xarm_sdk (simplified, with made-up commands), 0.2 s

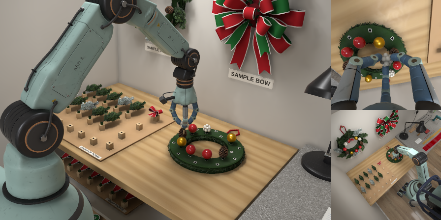R 529 -107 120, 5 -2 -100, 80 60 3, 24, tips 0 -18 145, 17 11 146, -19 11 145. Base. Camera -393 -678 690, 73 52 -43, 59 -80 3
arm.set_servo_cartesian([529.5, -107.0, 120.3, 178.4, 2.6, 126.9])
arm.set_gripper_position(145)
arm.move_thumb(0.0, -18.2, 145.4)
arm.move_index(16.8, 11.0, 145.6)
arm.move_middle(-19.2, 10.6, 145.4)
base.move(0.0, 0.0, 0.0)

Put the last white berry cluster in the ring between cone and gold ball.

arm.set_servo_cartesian([555.1, -167.3, 119.9, 178.4, 3.4, 128.9])
arm.set_gripper_position(55)
arm.move_thumb(0.0, 7.9, 129.3)
arm.move_index(-15.2, -9.0, 120.6)
arm.move_middle(13.7, -8.1, 121.0)
base.move(-0.1, 0.0, 0.0)
